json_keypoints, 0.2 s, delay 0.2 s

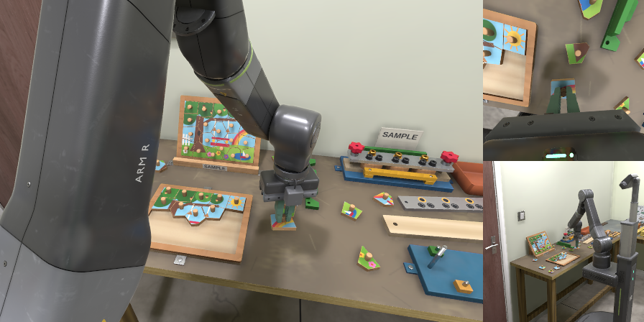R 452 -222 870, 0 0 -100, 32 -95 0, 10. Base. Camera 27 -186 1331, 79 12 -60, 16 -99 2
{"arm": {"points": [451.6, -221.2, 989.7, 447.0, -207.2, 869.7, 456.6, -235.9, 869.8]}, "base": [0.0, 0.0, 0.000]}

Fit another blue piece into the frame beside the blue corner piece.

{"arm": {"points": [467.3, -133.3, 989.3, 466.5, -123.7, 869.3, 469.7, -143.5, 869.3]}, "base": [-0.1, -0.2, 0.000]}
